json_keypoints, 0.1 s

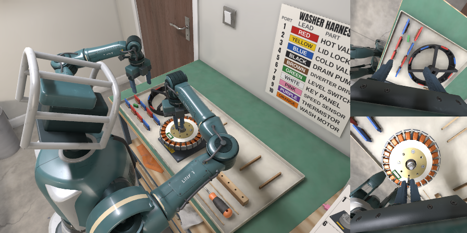R 399 91 146, -2 0 -100, 92 -39 -2, 9. L 404 409 154, -1 -1 -100, 97 25 -1, 80. Base. Camera 19 -561 878, 36 65 -67, 83 -55 -7
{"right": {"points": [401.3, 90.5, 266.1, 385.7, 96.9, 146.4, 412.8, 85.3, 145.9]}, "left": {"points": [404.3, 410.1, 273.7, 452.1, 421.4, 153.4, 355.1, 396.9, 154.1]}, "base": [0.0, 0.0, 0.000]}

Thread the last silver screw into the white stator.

{"right": {"points": [401.2, 90.6, 265.1, 389.8, 95.2, 145.3, 408.6, 87.1, 145.0]}, "base": [0.1, -0.1, 0.000]}
